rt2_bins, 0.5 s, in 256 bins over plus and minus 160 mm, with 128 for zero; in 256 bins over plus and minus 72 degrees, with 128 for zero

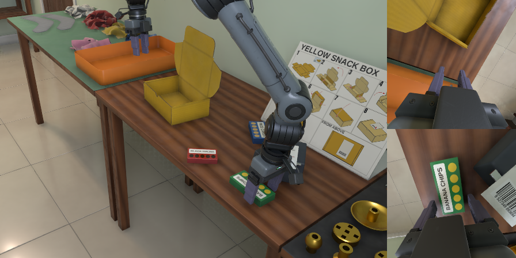R 220 -553 25, -1 15 -99, 99 11 0, 78. L 211 194 162, 0 -15 -99, -94 -33 5, 36. Base. Camera -335 -1101 666, 45 73 -52, 86 -51 4

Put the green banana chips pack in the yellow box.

0 128 129 124 128 128 128 62 128 128 128 128 128 128 157 128 128 128
